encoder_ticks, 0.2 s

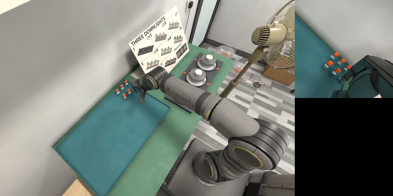R joints 45 0 35 104 3 40 -6, 503 -59 133, -1 -1 -100, 100 -10 -1, 7, tips 12 25 105, 13 53 105, 5 37 62. Torso joints 480. Base. Camera 234 185 688, 34 -38 -86, -80 -60 -5
2560,2049,2446,3227,2086,2502,1975,7,12,25,105,13,53,105,5,37,62,480,0,0,2048

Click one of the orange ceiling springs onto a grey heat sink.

2466,2243,2449,3053,1922,2511,2063,7,12,25,105,13,54,106,6,37,63,480,0,0,2048
